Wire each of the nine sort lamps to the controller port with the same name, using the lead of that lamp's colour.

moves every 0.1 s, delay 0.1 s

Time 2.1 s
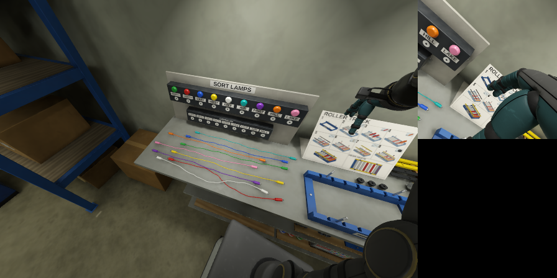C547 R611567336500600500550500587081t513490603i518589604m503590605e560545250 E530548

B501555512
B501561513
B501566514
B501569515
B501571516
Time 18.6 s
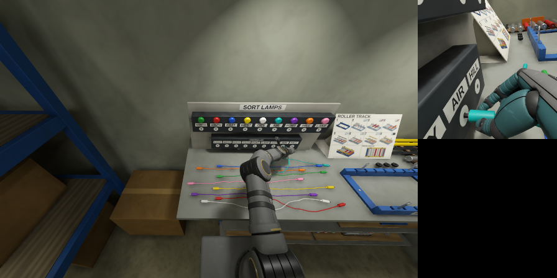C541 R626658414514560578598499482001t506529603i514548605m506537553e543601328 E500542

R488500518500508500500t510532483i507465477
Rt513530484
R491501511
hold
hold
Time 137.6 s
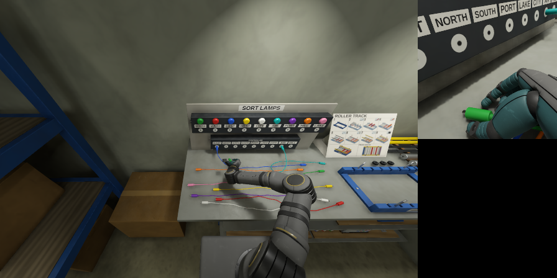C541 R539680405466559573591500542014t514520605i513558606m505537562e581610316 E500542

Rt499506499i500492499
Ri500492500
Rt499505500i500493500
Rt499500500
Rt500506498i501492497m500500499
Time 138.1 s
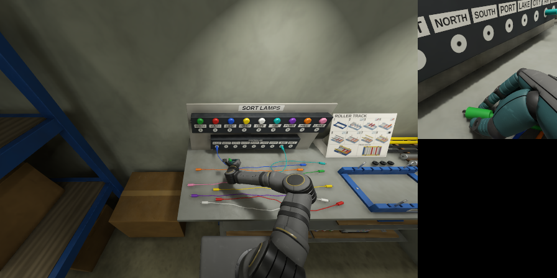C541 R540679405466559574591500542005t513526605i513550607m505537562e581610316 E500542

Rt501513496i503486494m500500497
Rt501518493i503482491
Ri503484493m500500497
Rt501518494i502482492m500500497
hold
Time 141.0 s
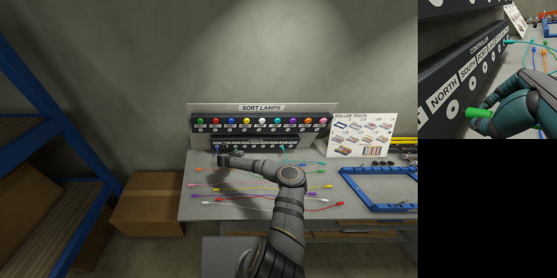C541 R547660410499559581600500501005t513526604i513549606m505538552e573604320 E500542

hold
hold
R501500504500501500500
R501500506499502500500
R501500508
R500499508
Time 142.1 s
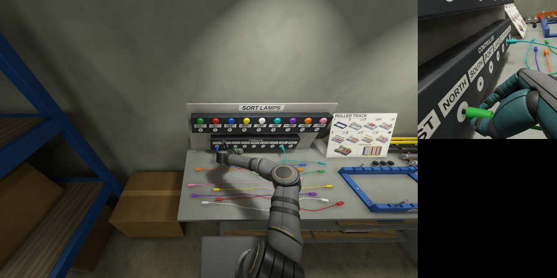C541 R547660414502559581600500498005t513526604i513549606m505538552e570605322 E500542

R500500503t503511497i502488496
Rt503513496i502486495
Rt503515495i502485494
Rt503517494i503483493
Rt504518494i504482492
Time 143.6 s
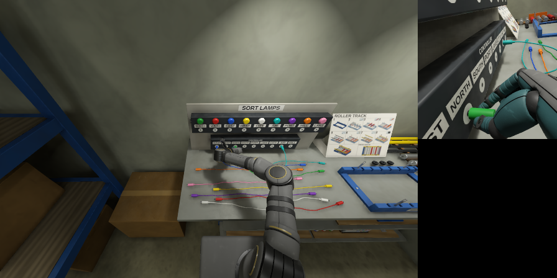C541 R547660416507558581600500491002t510529603i513549606m505538552e565607325 E500542

hold
hold
hold
hold
R498501505t508525489i506470484
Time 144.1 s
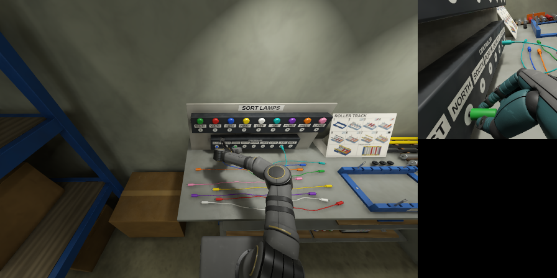C541 R547660416508558581599500490000t507531602i513550606m505538552e565608325 E500542

R498501504t503509497i502489496
Rt500499500i500501500
R499502503t500498500
R500501501t501497500i500500499
R501501498t501498500i500500499
R501500494500498500500t501494500i499505499m500500502
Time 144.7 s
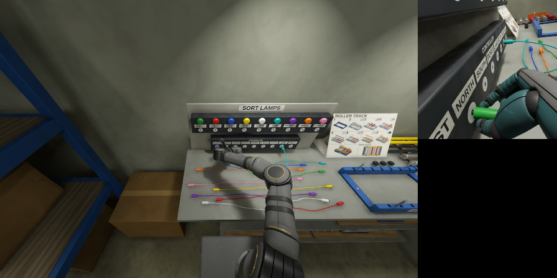C541 R546660416508558581600500491004t507529603i513553606m505538552e565608324 E500542

R502500490500497500500t503494501
R502500486500495500500t504496502i499503500m500500504
R502501483499494500500t504499502i500499500m500498507
R502501483499493500500m500499506
R501501484499494500500t502501500
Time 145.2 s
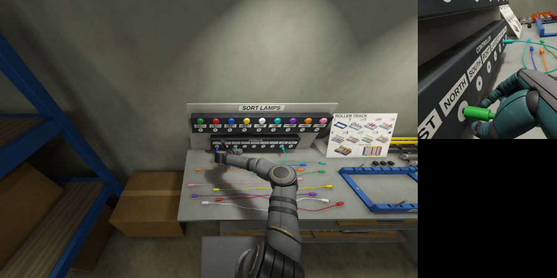C541 R547660413504558581600500495012t511523604i512557606m505537557e569606322 E500542

R501501489t501500500m500500502
Rt501500500m500500502
hold
hold
hold
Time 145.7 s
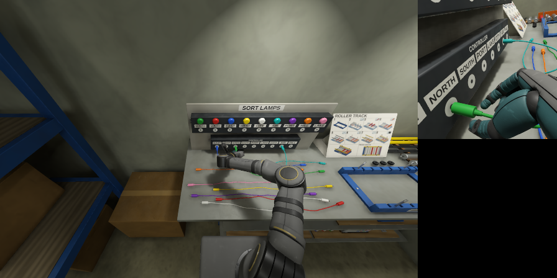C541 R547661408500559581600500500010t512523605i513556606m505536562e573604320 E500542

R501500499t500505500i500494500
R501500499500499501500
Rt500505500i501494500
R501500499t500505500i501495500
R501500500500500500500t500503499i500496499
Rt501507498i501492497m500500499
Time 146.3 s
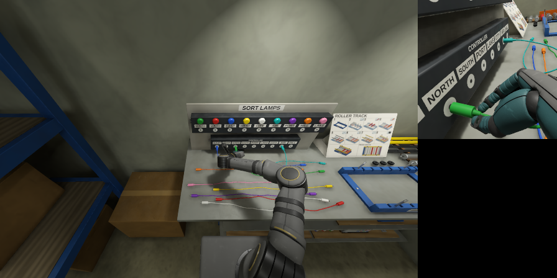C541 R547661408499559581600501501000t513529605i514548606m505536562e574604320 E500542

Rt500501500i500498500m500500501
Rt501505499i501495499m500500499
Rt501509497i502491497m500500497
Rt501510497i502489496m500500497
Rt501508498i501492497m500500497
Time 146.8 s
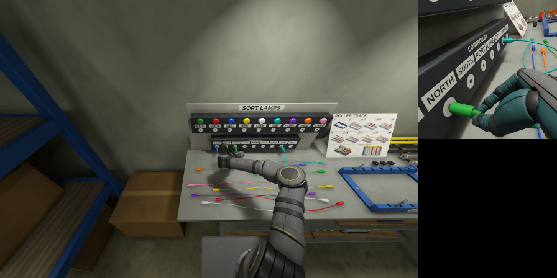C541 R547661408499559581600500501000t513531604i514546605m506536560e574604320 E500542

Rt501507498m500500497
R500500501t500505498i501494498
R500500502t500504499i501495499m500500497
R499500504t500503499i500496499m500501499
R499500506i500497499
R499500508t501503500m500500502
R499499509t501502500e497505502
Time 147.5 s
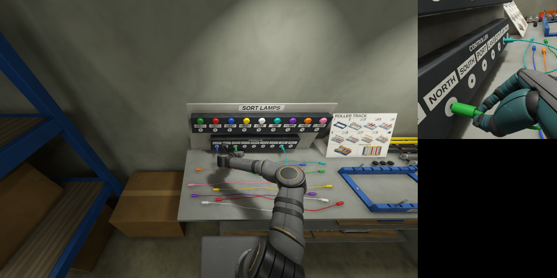C541 R547661409499559581600500501000t512531604i513547606m506537556e573604320 E500542

R499498509m500499503
Ri500497499
hold
Rm500500501
Rt502501499i501497499
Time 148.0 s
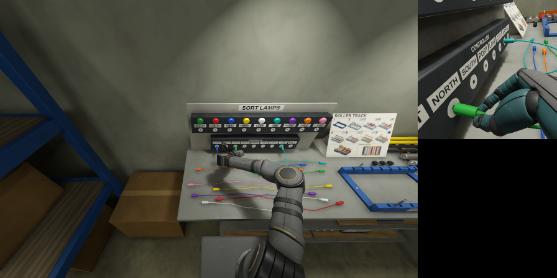C541 R547661410499559581600500500000t511531605i513547606m506536559e572605321 E500542

Rm500500501
Rt502503499i501495499
Rt502508498i501491497
R499500508m500500499
R499500509
R499499511m500501498
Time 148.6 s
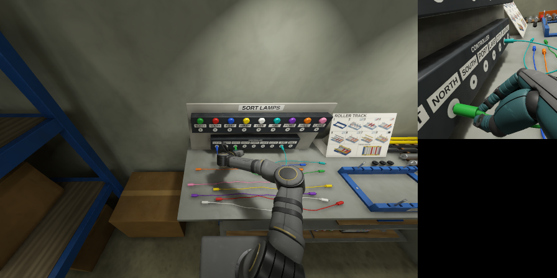C541 R547660410500559581600500500000t511531604i513547605m506536560e572605321 E500542

R498499512
R498500512
hold
R498500510
hold
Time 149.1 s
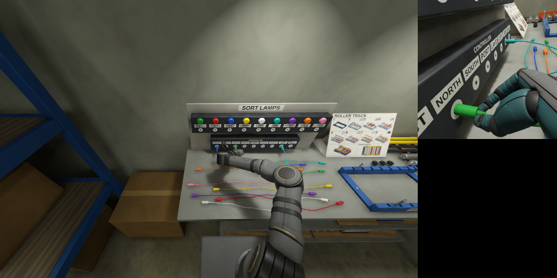C541 R547660412500559581600500500000t510532604i513548606m506537558e572605322 E500542

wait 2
R499500506t503505499i501493498
R500500503500500500500t502498500i500500499m500500501
R500500501t502490501i499509500m500499503
R501499499t502488500i499512500
R501495492t502488500i499512500m500499503
R501489482t501494500i500506500m500500502
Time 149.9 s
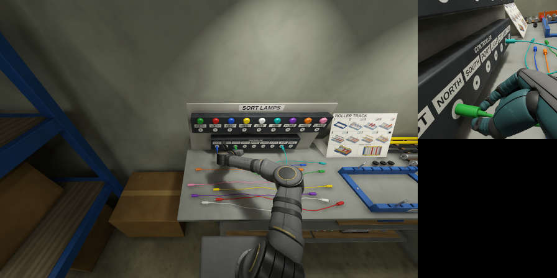C541 R547660411500559581600500500009t512524605i513555605m506536561e572605321 E500542

R501483474i500502500
R501480468500499500500i500499500
R499482466500496500500i500499500e521483483
R498486466500493500500t500501500e522484481
R496493469500488500500e525487478
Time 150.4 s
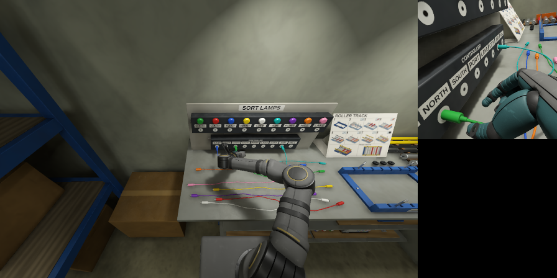C541 R547654401499559581600500501017t513518605i513560605m506536562e578599317 E500542

R495499471500483500500
R493504473500479500500
R492508474500477500500
R491509474500476500500
R491510474500475501500
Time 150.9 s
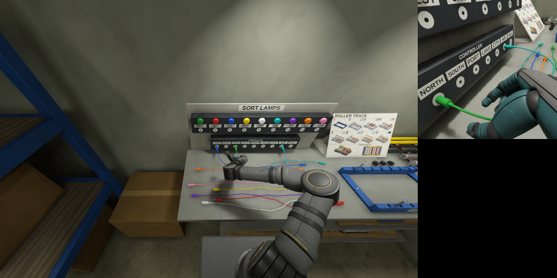C541 R544654390481559579597500524016t513519605i513560605m506536562e587594308 E500542

R491511474500475501500
R491511474500475500500e521494469
R490511474500475500500e519497470
R490510475500474500500e518498469
R491510475500474500500
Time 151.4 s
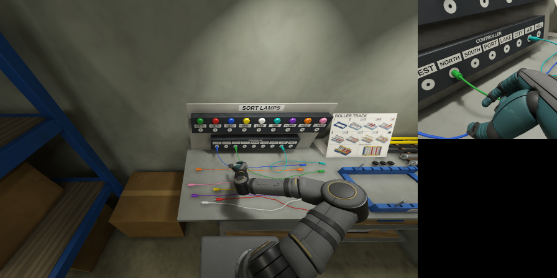C541 R539658379455559568584500555016t513519605i513560605m506536562e595591296 E500542

R490510475500474500500
R490510475500475500500
R490510476500475500500
R490511476499475500500
R490510476499475500500
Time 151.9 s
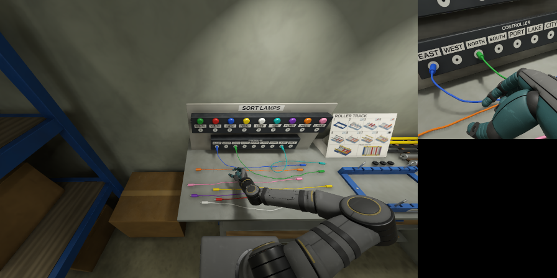C541 R535662369435558549560500580016t513519605i513560605m506536562e600591285 E500542

R490511476500475500500
R490510476500475500500
R490510476500474500500
R490510476500474500500
R490510477500475500500
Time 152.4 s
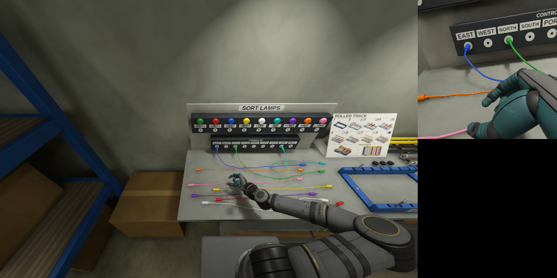C541 R530666358422559523529500596016t513519605i513560605m506536562e605597275 E500542

R490510479500477500500
R492508483500482500500
R494505488500487500500
R497503493500492500500
hold
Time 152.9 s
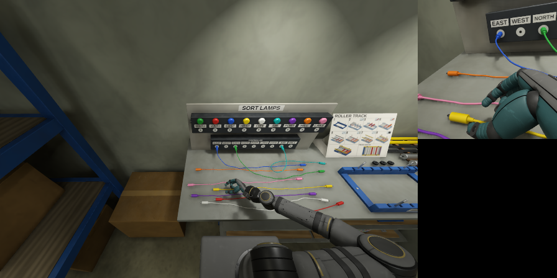C541 R526670349419559501500499600016t513519605i513560605m506536562e607608268 E500542

hold
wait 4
R500500501
R499500502
hold
hold
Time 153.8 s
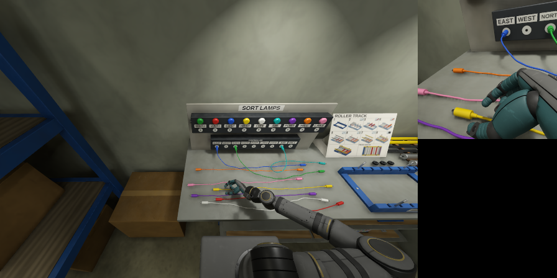C541 R526670349419559498497499600016t513519605i513560605m506536562e607609268 E500542

hold
hold
R492504504
R484509507499500500500
R475514512
R471516514
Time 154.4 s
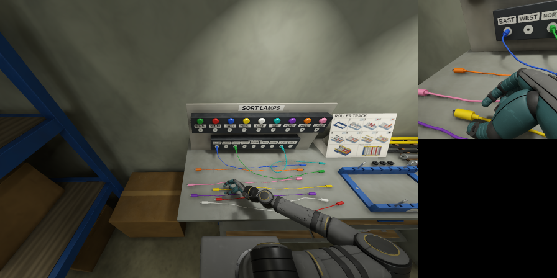C541 R524671350419559497497500600016t513519605i513560605m506536562e607609271 E500542

R473517512
R478517509
R486515505
R492512503
hold
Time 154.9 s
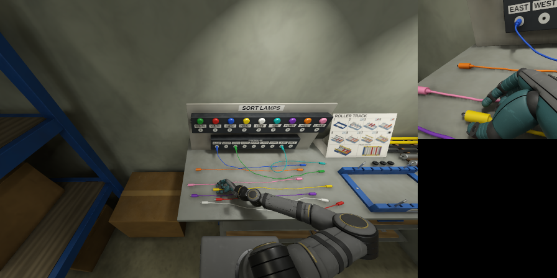C541 R514678354419558497496500600016t513519605i513560605m506536562e604612284 E500542

R499504501
hold
Rt499500500
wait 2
Rt499505500i500495500
hold
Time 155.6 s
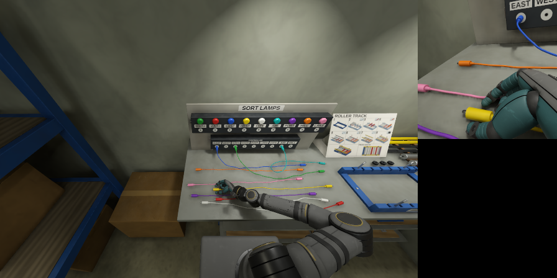C541 R513680354419558497497500600016t514519605i513559605m506536562e604614285 E500542

R500501500t499505500
Rt499505500i500494500
Rt499505500i500494500
Rt499505500i500494500
Rt499506500i500493500
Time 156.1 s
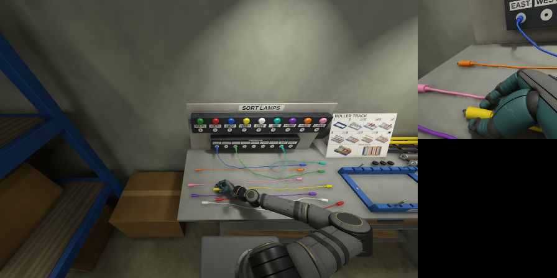C541 R513680354419558497497500600006t514526605i514553606m506536563e604614285 E500542

Rt499504499
Rt499507498i500491497m500500499
Rt500513495i502485494m500500497
Rt501518493i503481491
Rt501518493m500500497
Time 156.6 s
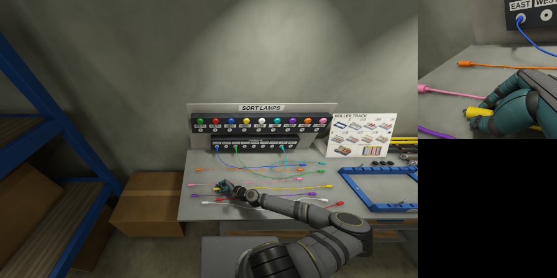C541 R513679354419558497497500600003t514528605i513550606m506536561e604614285 E500542

Rt501520493i503481493m500500497
Rt501519493i503481493
Rm500500497
hold
hold
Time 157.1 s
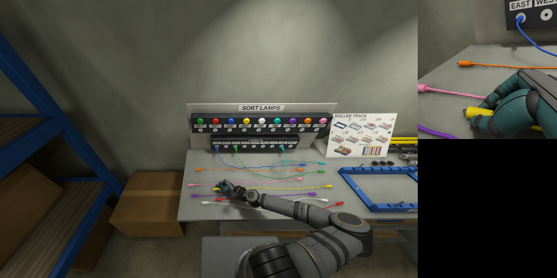C541 R513680354419558497497500600003t514528605i513550606m506537557e604614285 E500542

Rm500500498
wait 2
Rm500501498
hold
R500495500
R500484501
R500471503500502500500t501516494i503484493
R501461505500505500500t501511497i502489496
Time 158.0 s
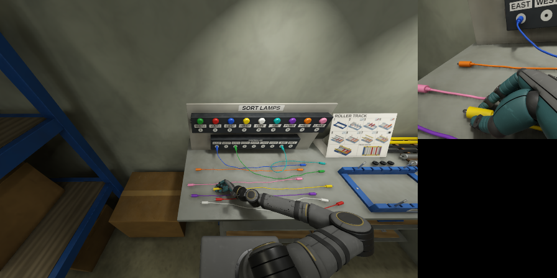C541 R513677354419558497497500600003t513528605i513550606m506538553e604610285 E500542

R501457510500510500500t501510497i501491497
R502456518500515500500
R503457525500519500500
R503459530500523500500t501510497
R504460533500525500500
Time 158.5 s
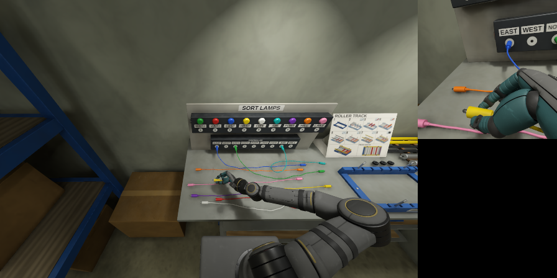C541 R514662359420559509511500599004t513528605i514550606m506538553e600593287 E500542

R504461535500526500500t501511497i501489496
R505462535500526500500
R505465533501526500500t502513496i502487496
R507471532501526499500t502515495i503486495
R508477531501526500500t501513496i502487496
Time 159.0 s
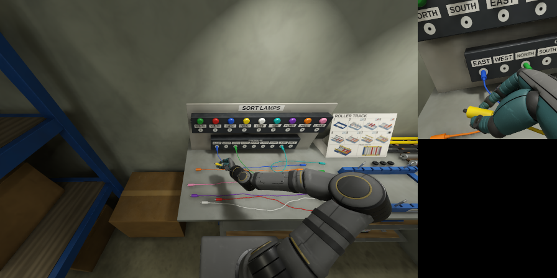C541 R517646375429559538547501588003t514528605i513550606m506538553e583569293 E500542

R510483529500526500500t501514496i501486495
R512489528500526500500t502516495i502484494e473492516
R512495523500526499500t502517494i503482493e477499519
R513501518500526499500t502519493i503480492
R513506514500526500500
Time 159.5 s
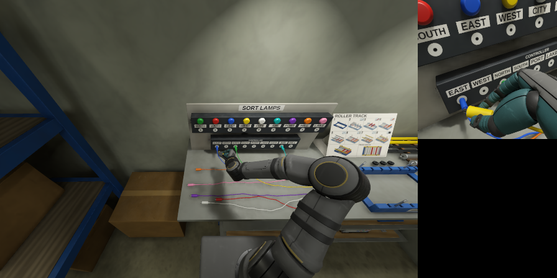C541 R521640386444559559573500569003t514529605i513550606m506538553e573565298 E500542

R513511512500526500500
R512516512500526500500t503516494i493486494
R511521510500526499500t504510497i490494497
R510524510500526499500
R509527511500526500500t506509498i496491497
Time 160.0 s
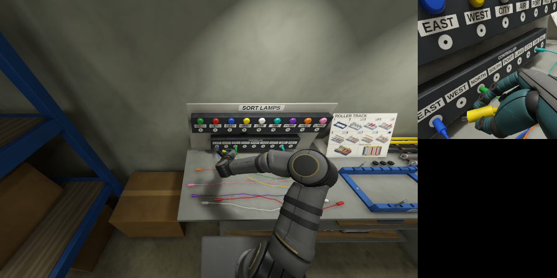C541 R526644392468559574592500539000t507530604i519548606m506538553e567570308 E500542

R508528515500524500500
R508527521500522500500
R507525527500518499500
R505521533500513499500e482536521
R503517534500508500500t503512497i502488496
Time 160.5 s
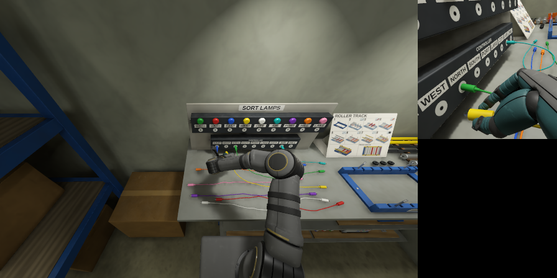C541 R531655399494559581600500508004t510528605i513550606m506538553e558584320 E500542

R502513531t503514496i502486495
R501508523t503516495i503485494
R501504513t503517494i503483493
R501501506500500500500t503512496i502489496
Rt503511497i501490497
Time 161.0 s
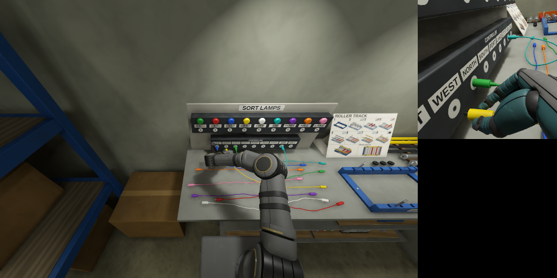C541 R531660410500559581600500500003t510528605i514549606m506538553e553593325 E500542

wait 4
R501499499
hold
hold
hold
R500498502503502500500
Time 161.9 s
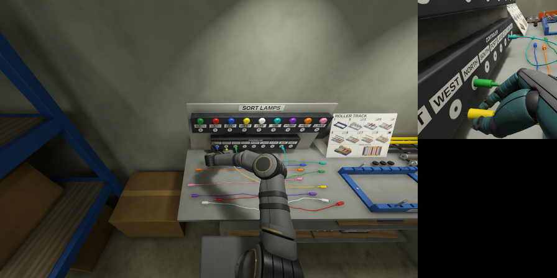C541 R532660410500559581600500500003t510528605i513550606m506538553e553593325 E500542

R500498505506504500500
R500498507506504500500
R500498507
R500499506
R500499506501501500500
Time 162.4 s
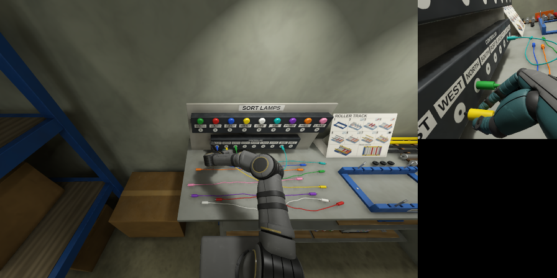C541 R532660412503555584600500497003t510528605i513550606m506538553e551595326 E500542

R500500505500502500500
R500499504500503500500
R499499503
Rt502511497i502487496
R500500502t502513496i502486495
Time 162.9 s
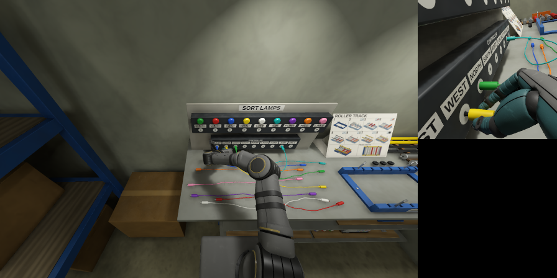C541 R531660414505554584600499494003t510528605i513550606m506538553e550597327 E500542

Rt503515495i503484494
Rt503517494i503482493
Rt504518493i503481492
Rt505527488i505473486
R500500502501499500500t507532484i507468482
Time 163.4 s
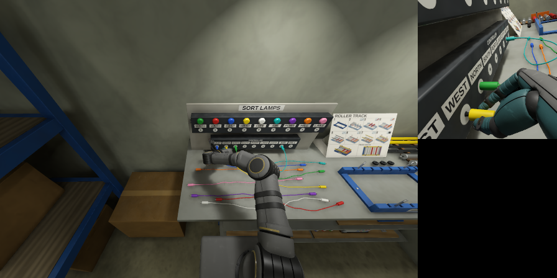C541 R531660414506554584600499494003t509529604i513550606m506538553e549597327 E500542

R500500503501500500500
R498500505501502500500i506468481
R497501506500505500500
R496501508500506500500
R496501508500505501500
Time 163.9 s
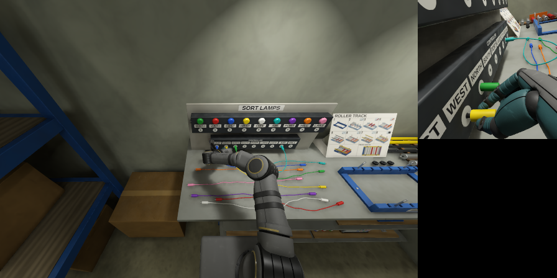C541 R531660415509554584600499490000t506531603i514549606m506538553e547599328 E500542

Rt512530485
hold
hold
R496502505500499500500
Rt515529486
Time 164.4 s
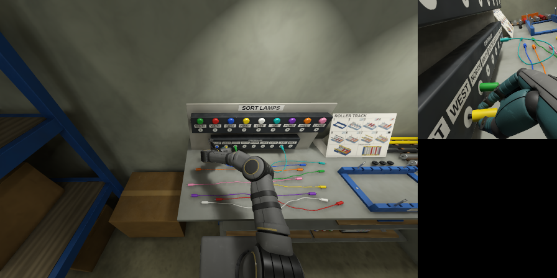C541 R531659416512554584599500486000t504532603i514550606m506538553e545600328 E500542

hold
hold
R498501505
hold
Rt509519493i503479491
